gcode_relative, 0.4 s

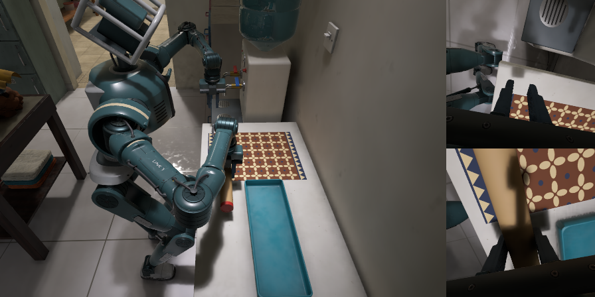R 347 -171 57, 0 -1 -100, 100 -2 0, 41. L 308 223 105, 1 0 -100, 100 0 1, 24. Base. Camera 312 -829 752, 3 75 -66, 100 -4 0

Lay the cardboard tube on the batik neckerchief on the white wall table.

T1 G91 G1 X18.1 Y85.5 Z-0.3 A0.0 B0.0 C0.0 S37.1
